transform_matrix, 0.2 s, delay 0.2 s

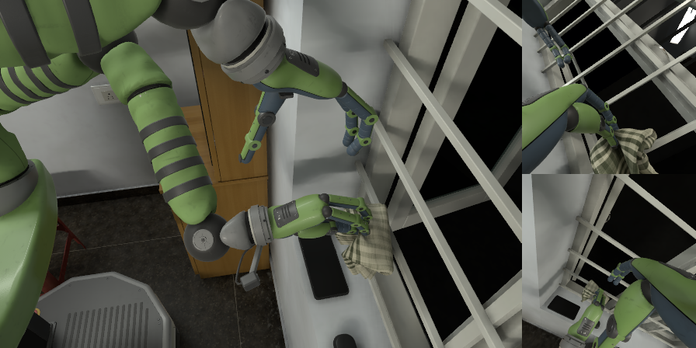R 695 -134 1280, 0 0 -100, 100 0 0, 118, tips 15 -28 141, 23 110 144, 6 110 144. L 804 -152 1095, 88 0 -47, -47 1 -88, 3, tips 11 -26 146, 23 -42 144, 7 -47 145. Camera 606 -461 1620, 8 65 -76, 99 -15 -3
right matrix: 0.000 1.000 -0.002 0.695 1.000 0.000 0.001 -0.134 0.001 -0.002 -1.000 1.280; gripper: 0.118; thumb: 0.015 -0.028 0.141; index: 0.023 0.110 0.144; middle: 0.006 0.110 0.144
left matrix: -0.005 -0.468 0.884 0.804 -1.000 0.006 -0.002 -0.152 -0.004 -0.884 -0.468 1.095; gripper: 0.003; thumb: 0.011 -0.026 0.146; index: 0.023 -0.042 0.144; middle: 0.007 -0.047 0.145

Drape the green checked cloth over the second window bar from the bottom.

right matrix: 0.000 1.000 0.000 0.695 1.000 0.000 0.000 -0.134 0.000 0.000 -1.000 1.280
left matrix: -0.008 -0.467 0.884 0.857 -1.000 0.008 -0.004 -0.152 -0.005 -0.884 -0.467 1.078; gripper: 0.000; thumb: 0.016 -0.046 0.145; index: 0.019 -0.031 0.138; middle: 0.006 -0.038 0.140
